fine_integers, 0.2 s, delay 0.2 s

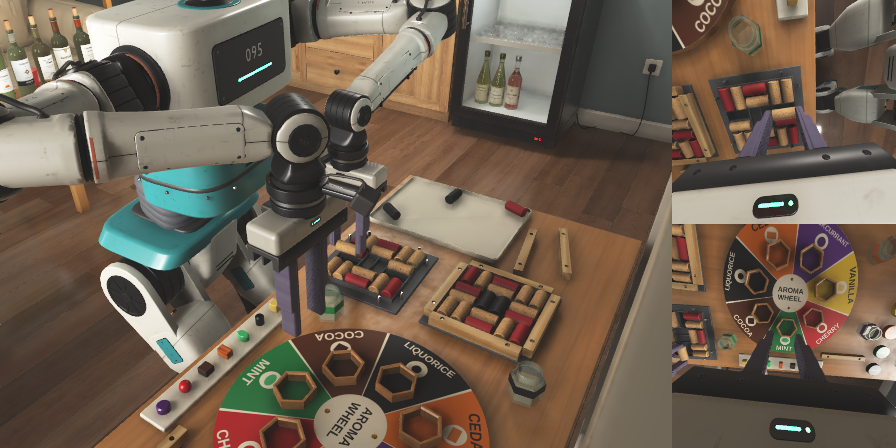R 400 -300 167, 0 0 -100, -17 -99 0, 40. L 313 14 57, 0 0 -100, -100 8 0, 44. Base. Camera 688 -773 668, -38 75 -55, 89 45 -1
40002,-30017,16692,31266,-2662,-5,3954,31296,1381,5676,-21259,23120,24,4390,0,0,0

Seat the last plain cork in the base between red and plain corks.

40030,-30005,16672,31267,-2665,-3,3954,31279,1377,4128,-21244,23129,37,3692,1,-5,-3
